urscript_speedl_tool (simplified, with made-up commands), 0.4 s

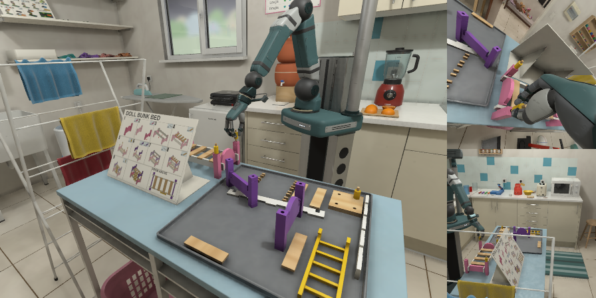R 45 314 959, 6 100 7, -87 9 -48, 9, tips 16 36 124, 22 58 125, 4 61 126. Base. Camera 462, -2 37 93, 100 4 0

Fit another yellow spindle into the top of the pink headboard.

speedl(in_tool([0.001, -0.002, 0.004, 0.00, 0.00, 0.00]), a=5)
rq_move(255)
set_thumb([0.000, 0.000, 0.000])
set_index([0.000, 0.000, 0.000])
set_middle([0.000, 0.000, 0.000])
set_base([0.000, 0.000, 0.000])
